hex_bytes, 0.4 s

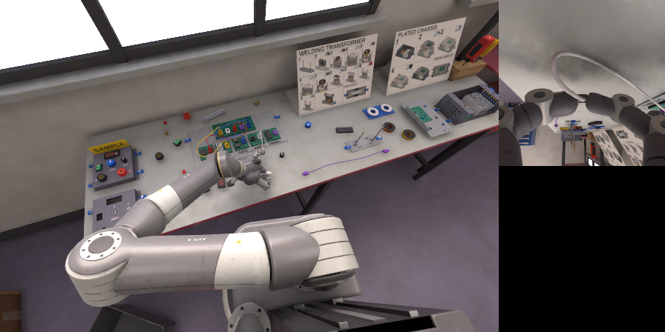R 69 821 432, 59 75 29, -40 -4 92, 7, tips 0 -16 158, 30 105 172, 0 14 161, -30 92 177. Base. Camera 853, 0 87 50, 100 0 0

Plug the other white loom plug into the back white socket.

77C810753800800800FFF8008008008007C5818800800800800800800800800800
